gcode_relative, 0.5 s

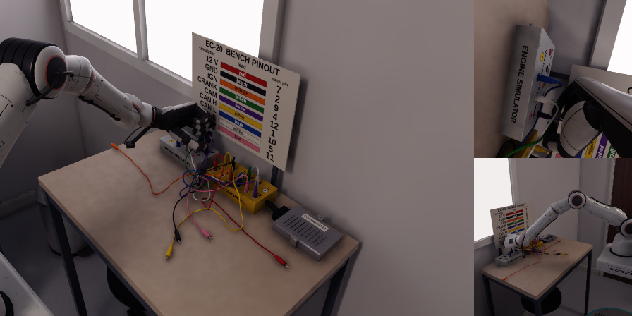R 846 168 82, 39 -78 -50, 89 45 0, 4, tips 25 48 155, 26 85 157, 9 61 105, -14 57 93, -31 55 85. Base. Camera 57 -570 778, 65 51 -57, 65 -76 6

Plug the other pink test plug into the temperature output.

G91 G1 X-3.8 Y7.0 Z10.3 A-0.1 B-0.4 C0.3 S4.2
